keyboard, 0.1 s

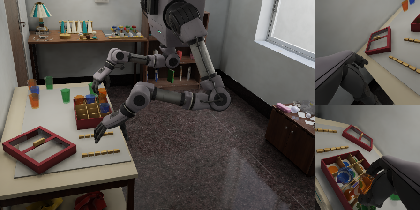R -277 710 1549, 0 100 0, -76 0 -65, 48, tips 14 14 124, 23 76 125, 5 77 125, -12 42 56, -28 40 50. L -144 669 1011, 0 100 0, 100 0 3, 96, tips 15 12 123, 26 -105 124, 5 -106 125, -16 -106 122, -40 -102 103. Base. Camera 862, 3 45 89, 100 -6 0

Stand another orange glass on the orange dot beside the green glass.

R> d1 f4 s1 x15
